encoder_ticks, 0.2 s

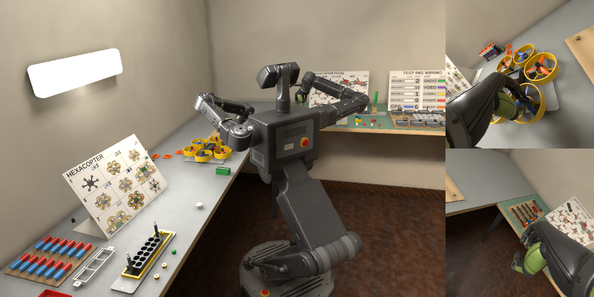R joints 92 86 -64 124 75 -92 54, 400 -395 1008, 1 0 -100, 94 -34 1, 11, tips 17 29 106, 18 65 108, 6 44 74, -10 40 66, -21 39 59. L joints 110 8 -112 99 -93 104 -30, 456 71 883, 3 6 -100, -42 -91 -6, 16, tips 14 -31 124, 24 -62 125, 7 -63 125, -10 -40 66, -21 -39 60. Torso joints 315. Base. Camera -1120 821 1590, 84 -38 -39, -44 -90 -8
3099,3023,1321,3458,2897,996,2666,11,17,29,106,18,65,108,6,44,74,-10,40,66,-21,39,59,3294,2141,771,3171,987,3232,1709,16,14,-31,124,24,-62,125,7,-63,125,-10,-40,66,-21,-39,60,315,0,0,2048

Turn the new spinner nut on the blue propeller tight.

3099,3024,1321,3458,2898,996,2666,10,17,29,106,17,65,108,6,44,73,-10,40,66,-21,39,59,3294,2139,770,3168,991,3234,1712,16,15,-32,124,24,-61,125,7,-63,125,-10,-40,65,-21,-39,60,315,0,0,2048
